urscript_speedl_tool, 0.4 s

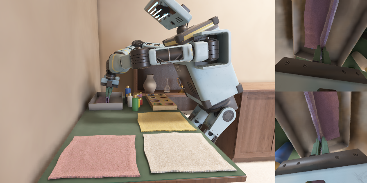R -210 272 1289, -17 98 -2, -98 -17 -8, 6. L -196 271 1112, -17 99 -2, 98 17 9, 6. Base. Camera 338, 0 21 98, 100 0 0

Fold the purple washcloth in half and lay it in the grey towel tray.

speedl(in_tool([0.000, -0.054, 0.035, 0.00, 0.00, 0.00]), a=5) # right
rq_move(238) # right
speedl(in_tool([-0.001, 0.053, 0.035, 0.00, 0.00, 0.00]), a=5) # left
rq_move(238) # left
set_base([0.000, 0.000, 0.000])
